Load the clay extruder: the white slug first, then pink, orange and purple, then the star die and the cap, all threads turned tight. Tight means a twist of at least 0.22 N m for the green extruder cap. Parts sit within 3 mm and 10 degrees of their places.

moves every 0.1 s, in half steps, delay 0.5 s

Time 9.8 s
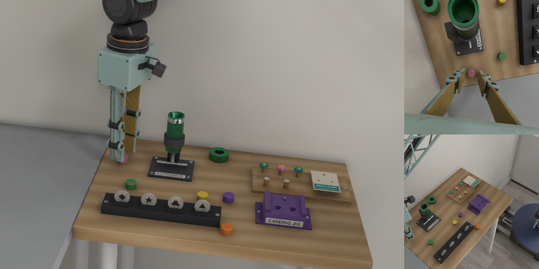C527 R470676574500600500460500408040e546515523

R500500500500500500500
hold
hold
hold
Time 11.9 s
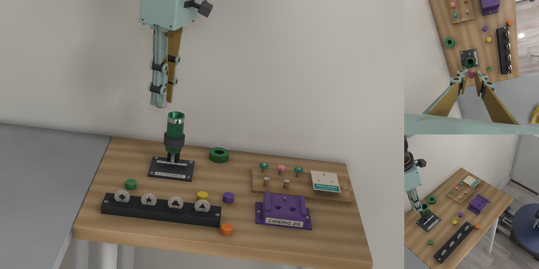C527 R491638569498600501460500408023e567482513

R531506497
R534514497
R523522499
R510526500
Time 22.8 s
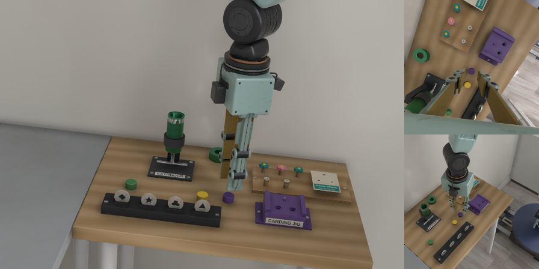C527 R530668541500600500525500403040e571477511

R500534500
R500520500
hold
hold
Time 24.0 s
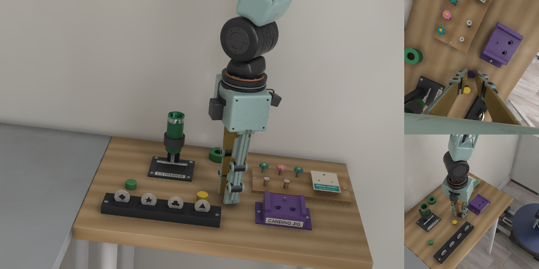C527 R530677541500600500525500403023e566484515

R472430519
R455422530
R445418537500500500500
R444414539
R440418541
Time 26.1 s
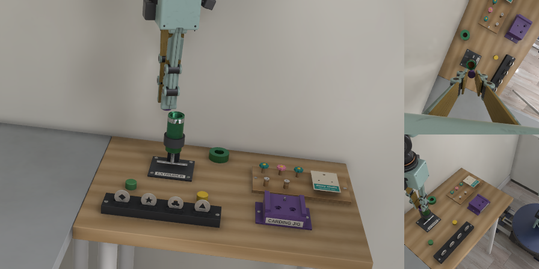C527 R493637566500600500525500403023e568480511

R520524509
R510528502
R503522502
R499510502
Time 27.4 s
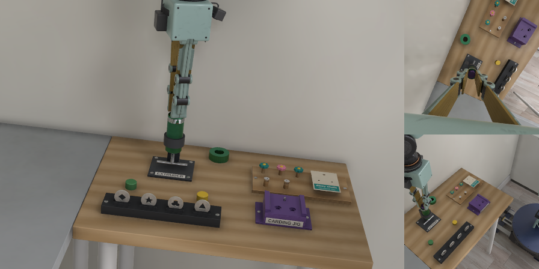C527 R499643569500600500525500403023e569481515

R492482455523482482500
R489492442530478474500
R486498432532476471500
R488498433535474471500
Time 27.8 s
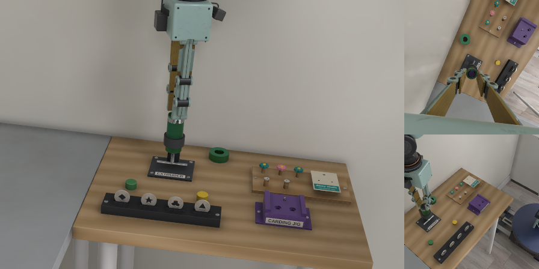C527 R499643569500600500525500403036e569481515

R487502435535474471500
R487506435535474471500
R486514439535474471500
R489518439535474471500
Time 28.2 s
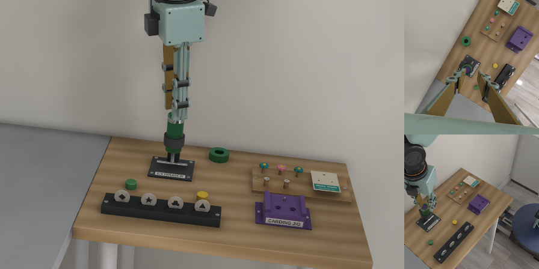C527 R498640561510599513536509407040e564478503

R488526443535474471500
R489530446535474471500
R489538449535474471500
R491542450535474471500
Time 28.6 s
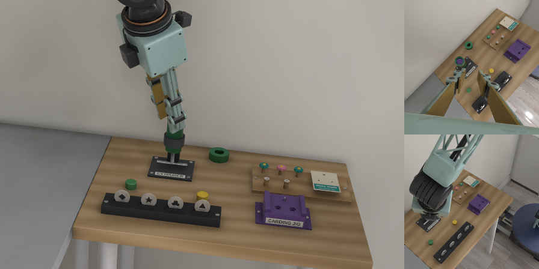C527 R495641547523589539555521419040e553481485

R491546450535474471500
R490550452534472472500
R489550453535472473500
R490550454535474473500
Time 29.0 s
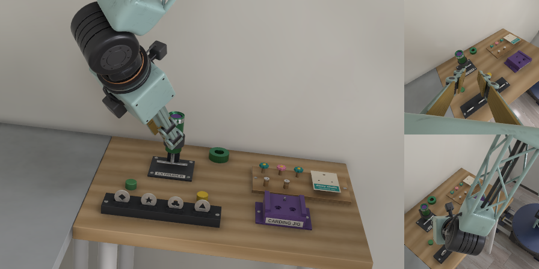C527 R493645536530572563574525437040e538491467

R491552453534474472500
R493550454534474472500
R494544459532476476500
R494538467526480479500
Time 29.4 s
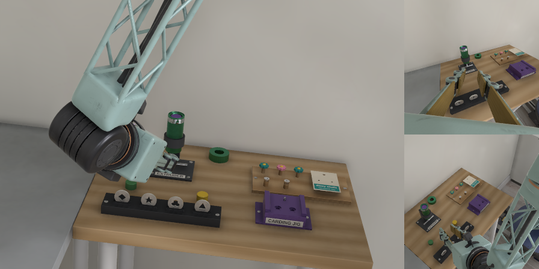C527 R491655525528548583588521458040e524510451

R495528475517486485500
R497520483512490489500
R498510492
hold
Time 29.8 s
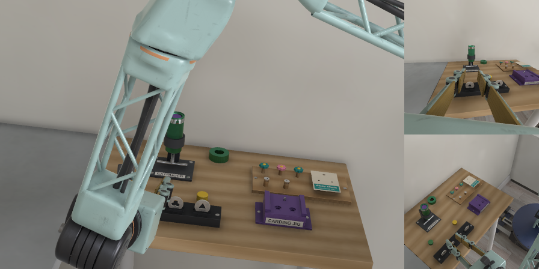C527 R489665516517522596597510480040e512534436

R502498501500500500500
R502500501
R501502503
R501506513
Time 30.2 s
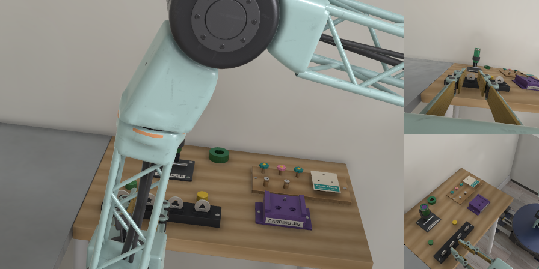C527 R488671510508506599600501492040e508551428

R503510524
R502510528
R503506524
R502504521
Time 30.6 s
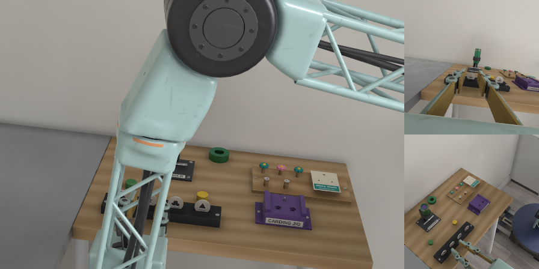C527 R488671509507505600600500493040e507552428

R502502518
hold
R501500503
R500500500500500500488
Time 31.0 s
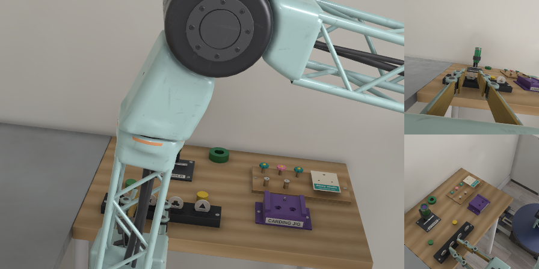C527 R488673514508505600600500492040e507553431

hold
hold
hold
hold
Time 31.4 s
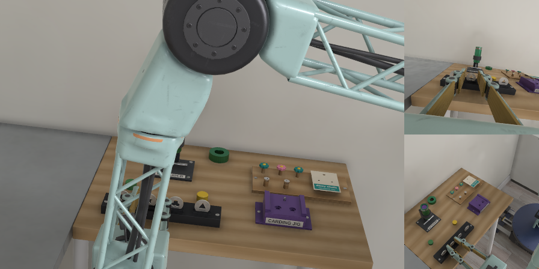C527 R489674517508505600600500492040e507554434

hold
R501476506494500501497
R502454511487500501500
R506448526474500502500
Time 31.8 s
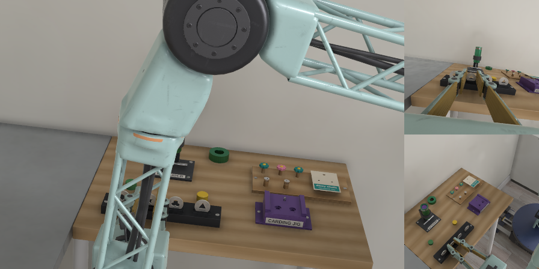C527 R489674517508505600600500492030e507554434

R508458537464500502500
R511464544457502502500
R509464543454502502500
R508464545453502504500
R511462547451502505500
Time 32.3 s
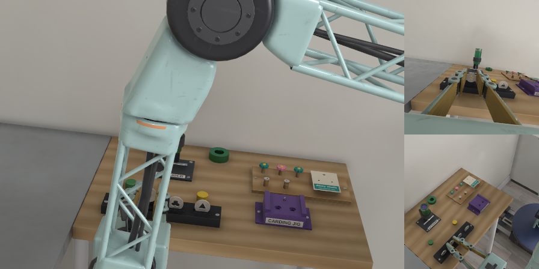C527 R489669518507508599600500493030e508547435

R510460548449502503500
R512458550449502503500
R511460551446502504500
R512460550449500503500
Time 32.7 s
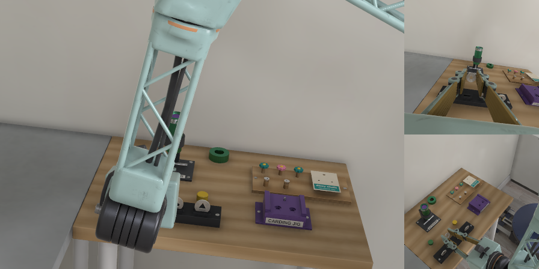C527 R490662525506531595600500494030e519519446

R510462546453500504500
R508470542458500505500
R507474539461500504500
R507478536463500504500
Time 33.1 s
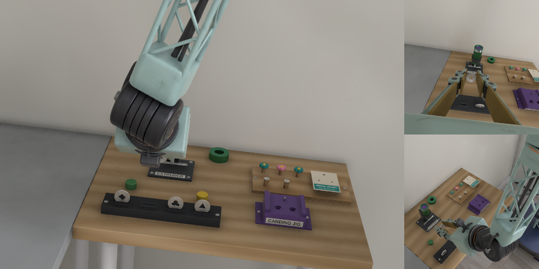C527 R492654535506560580600500493030e537492463

R508482535466500503500
R509486536466500503500
R508488537464500502500
R509492540462500503500
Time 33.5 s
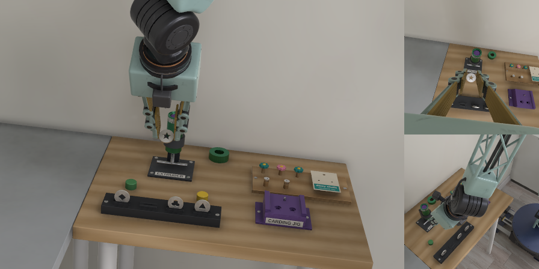C527 R495645546504585552600499492030e555476479

R510496541462500503500
R510502541463500504500
R507506532469500503500
R507506522477500501500
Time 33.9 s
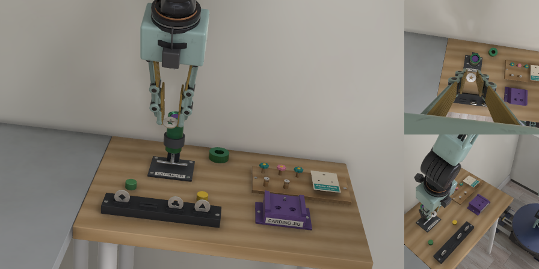C527 R496641553502595530600500493030e565472492

R503506509489500502500
hold
hold
hold
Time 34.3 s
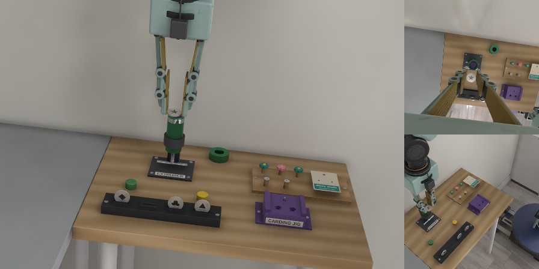C527 R498639562501600505600500493030e570476508

R503500514
R502502528
R503510534
R502516526
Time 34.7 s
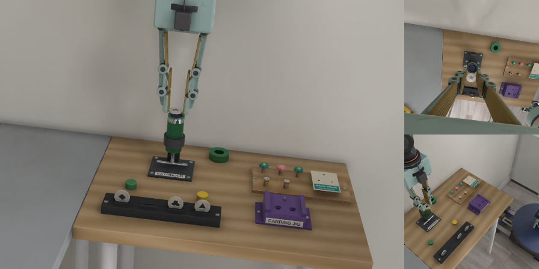C527 R499640565499600495600500493030e571479514

R500518514
R501518506
hold
hold
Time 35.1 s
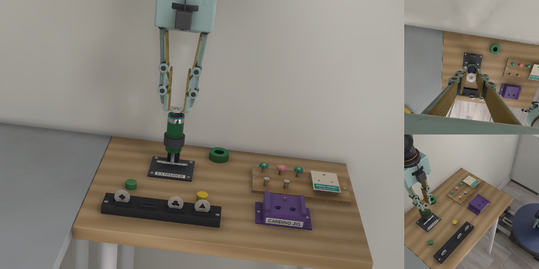C527 R499640568499600495600500493030e571480516

hold
hold
R500502500500500500509
hold
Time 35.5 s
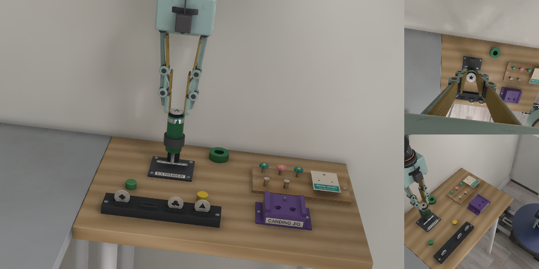C527 R499643572499600494600500493030e570483519

hold
hold
R500488500500506500524
R500470500500518500500
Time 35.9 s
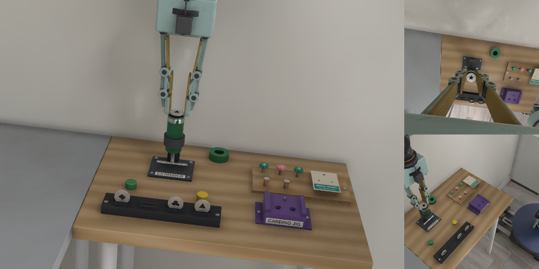C527 R499644572499600495600500493030e570483519

R502460501499536502500
R503464502501556503500
R510486507499568504500
R518506510499572504500
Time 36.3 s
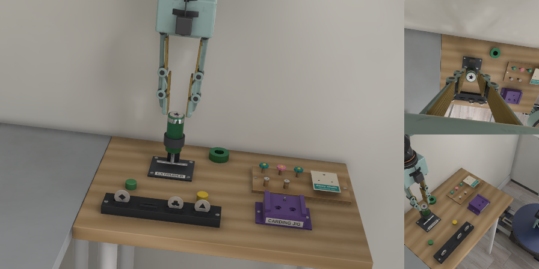C527 R499644572499600495600500493039e570483519

R526524515498572503500
R527534517498574503500
R527534517499574504500
R529534518501572503500
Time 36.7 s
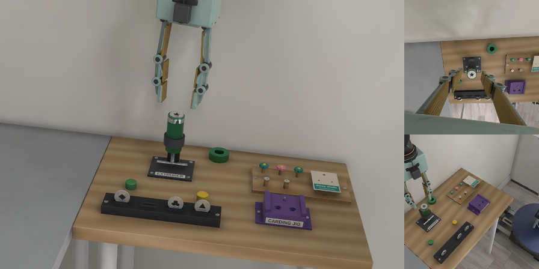C527 R500638572497600495597501474063e573479517

R530534516501572503500
R529534515501574503500
R527532517502574504500
R527534517501572503500
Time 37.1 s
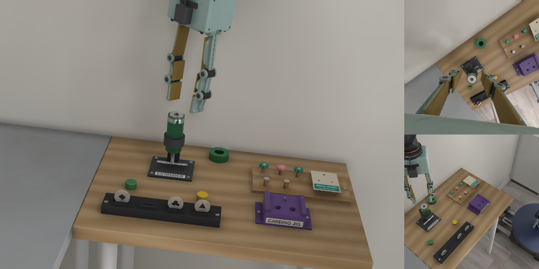C527 R504641575492600497565503424063e577478519

R529534518501572503500
R527534517501570503500
R527530514501570503500
R527532514501568503500
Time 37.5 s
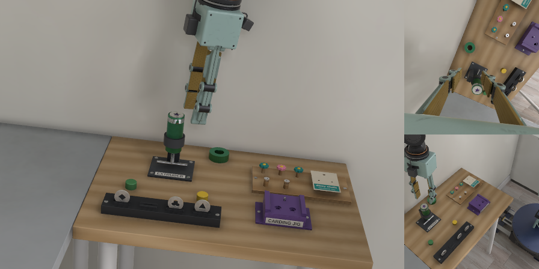C527 R510648578489599502517504401063e579478522

R526530515501566503500
R527532514502566501500
R527532514502566501500
R522528513501560503500
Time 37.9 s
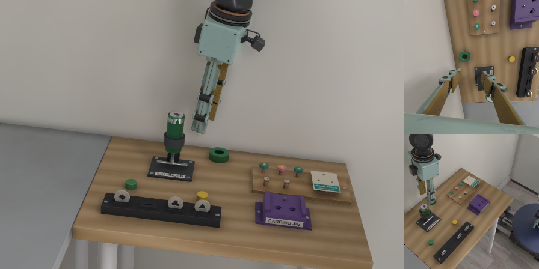C527 R516655582489599508464503407063e579480524

R520524514501554503500
R516518509500542500500
R513514506500528500500
R507506505500514500500
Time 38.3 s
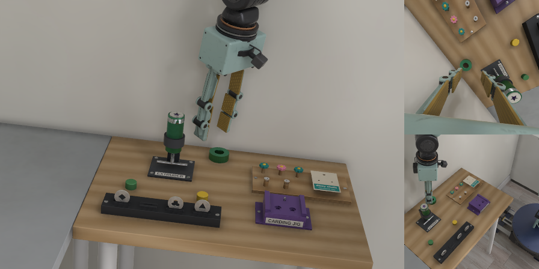C527 R521661585491599512428502430063e578482527

hold
hold
hold
R500520500
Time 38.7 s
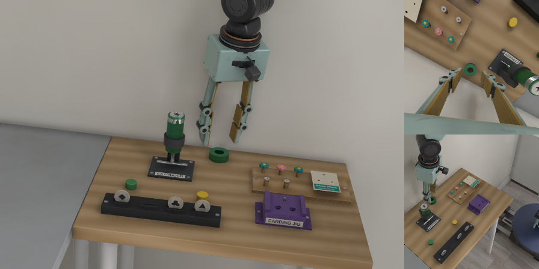C527 R526667587495599514406500466063e577485529

R500540500
R500548500
R501536498
R500518500502500501500
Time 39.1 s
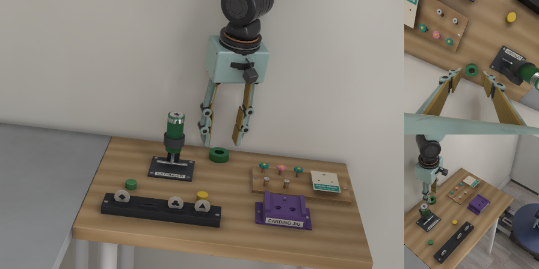C527 R527668588496599514403500475063e576486530

hold
hold
R501500498500500500475
hold
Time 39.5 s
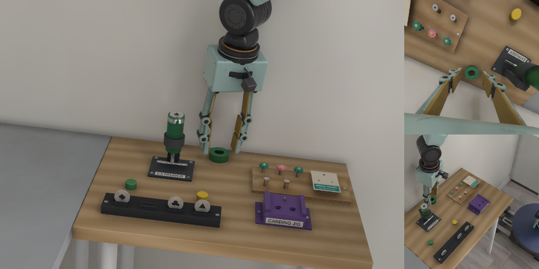C527 R527675588496599514403500475063e574490532

hold
hold
hold
hold
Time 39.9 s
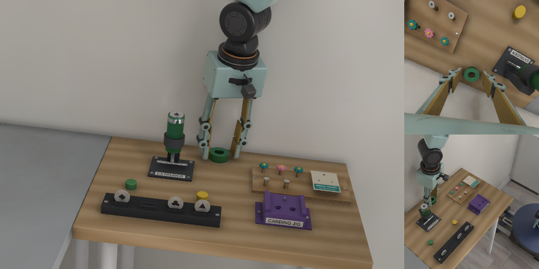C527 R527677588496599515403500475063e573492533

hold
hold
R498478499500494500500
R496456495500484500500
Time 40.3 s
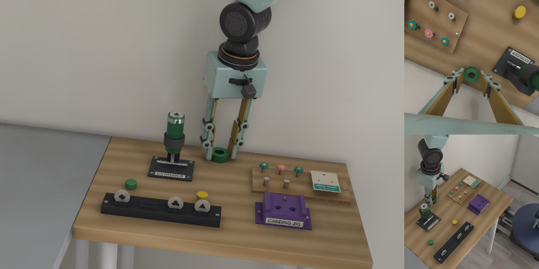C527 R527677588496599515403500475047e573492533

R491444489500466500500
R486454485500450500500
R485460483498444499500
R485460483498444499500
R485460483497442501500
R485460483499440502500
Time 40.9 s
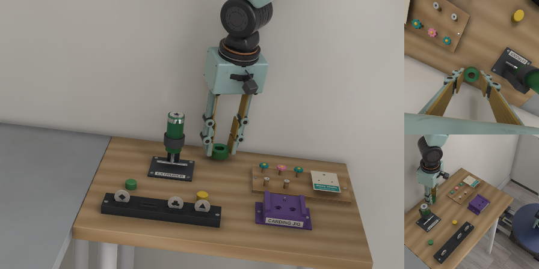C527 R527675588495599515404500472046e575489531

R485460483499440502500
R484458481499440502500
R482456480498436499500
R482454480498432499500
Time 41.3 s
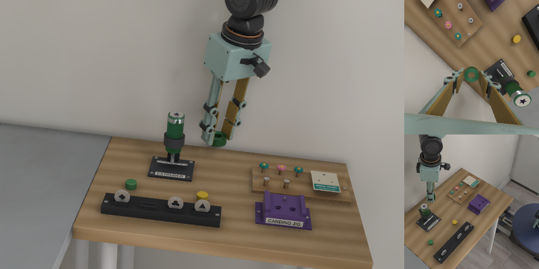C527 R524664584490599513423501436046e579482527

R482454477498430499500
R483450479497430501500
R482450477497428501500
R482452477497428501500
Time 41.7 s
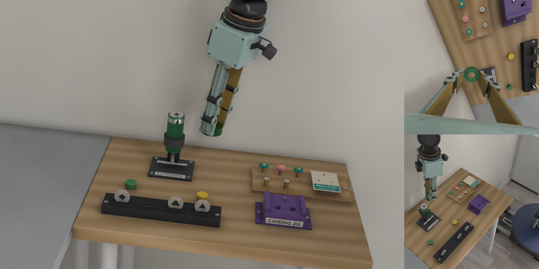C527 R521655580486599507457501409046e583477524

R482452477499428502500
R482456480499428502500
R485464480498428499500
R485476483498428499500
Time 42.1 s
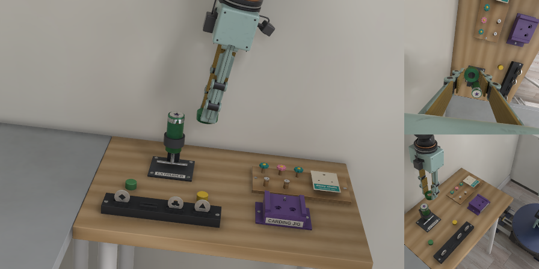C527 R517645575485599500507501400046e585472521

R489486485498428499500
R491498489499428502500
R492510490499430502500
R495518494500434500500
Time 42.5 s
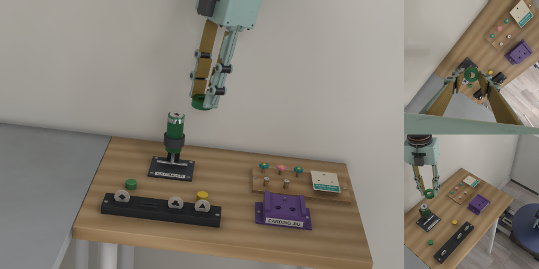C527 R514636571486599493551501414046e586470518

R496524495500442500500
R498526496500454500500
R498522499500468500500
R500514500502480501500
